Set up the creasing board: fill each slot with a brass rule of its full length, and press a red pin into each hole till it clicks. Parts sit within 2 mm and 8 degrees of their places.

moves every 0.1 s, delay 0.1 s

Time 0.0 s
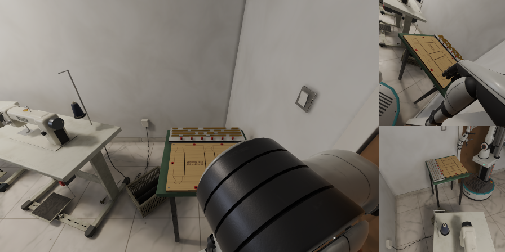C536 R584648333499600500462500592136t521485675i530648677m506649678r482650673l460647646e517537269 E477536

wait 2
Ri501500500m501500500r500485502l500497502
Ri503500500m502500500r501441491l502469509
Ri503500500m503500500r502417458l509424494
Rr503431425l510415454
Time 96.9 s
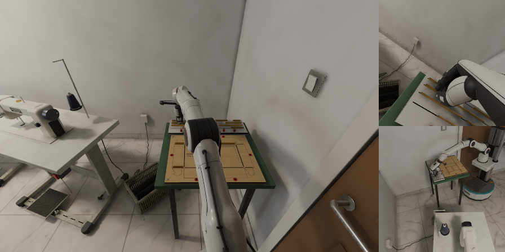C536 R485657475499600498499502600000t521558676i534576678m509576677r486557587l470557578e512577342 E477536

R501481499r500501496l500501497
R501475498
R502478493r500501496l500501497
R504485486
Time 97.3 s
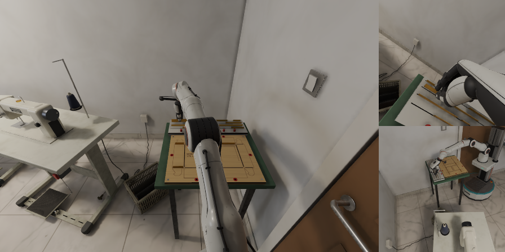C536 R485648474499600498499502600000t521558676i534575678m509576677r486558582l470558574e512575340 E477536

R507493474
R510497462r499502498l500501499
R512499454500500499500
R514499449
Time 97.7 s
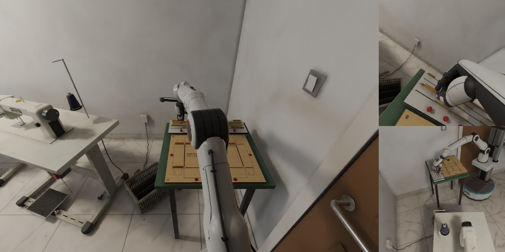C536 R489647462499600498499502600000t521558676i534575678m509576677r486560580l469559573e515563332 E477536

R514500446499500499500
R514500447499500498500
R514500448
R514499447
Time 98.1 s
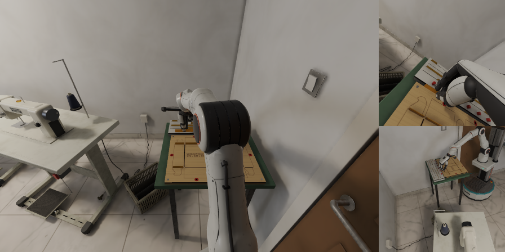C536 R495647439501600500499500600000t521558676i534575678m509576677r486560579l469560572e518547313 E477536

R515499446499500499500
R515500446
R514500448498500498500
R514500447
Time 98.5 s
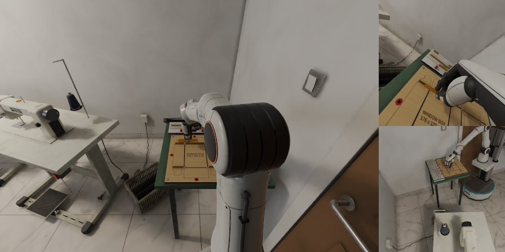C536 R501647416502600500499500600000t521558676i534575678m509576677r486560579l469560572e523538293 E477536

R514500448
R514500448499500499500
R513500451
R511500457
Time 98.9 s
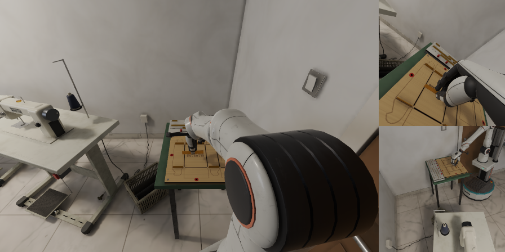C536 R505645396503600501500499600000t521558676i534575678m509576677r486560579l469560572e523533274 E477536

R509503468498500499500
R506506482
R503511492
R500512498
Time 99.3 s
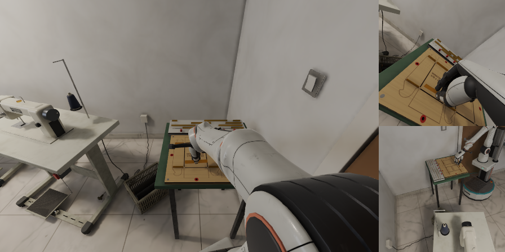C536 R508647384504600500500500600000t521558676i534575678m509576677r486560579l469560572e525534260 E477536

R500512500
R500508501
hold
hold
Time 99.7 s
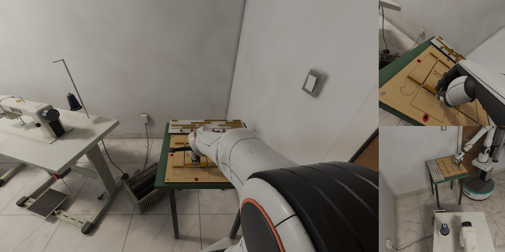C536 R508652383504600499500501600000t521558676i534575678m509576677r486560579l469560572e525534263 E477536

hold
R501501500
R501503500
R501504501
R501504501
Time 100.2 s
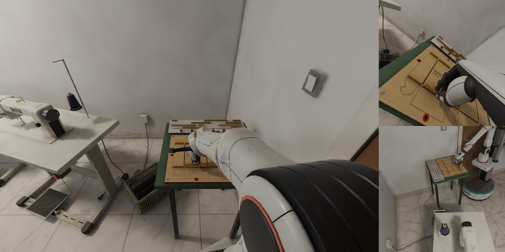C536 R508652383504600499500501600000t521558676i534575678m509576677r486560579l469560572e524534263 E477536

R501503500
R500502499
hold
R500501499
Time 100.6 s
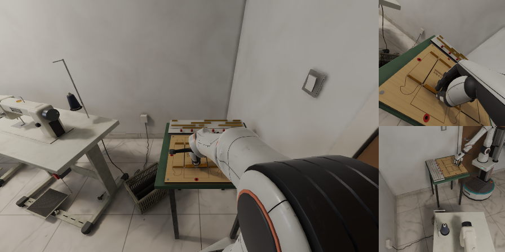C536 R508654384504600499500501600000t521558676i534575678m509576677r486560579l469560572e524533265 E477536

R500501498
R499501498500500501500
R500502500500500502500
R501503501500500503500
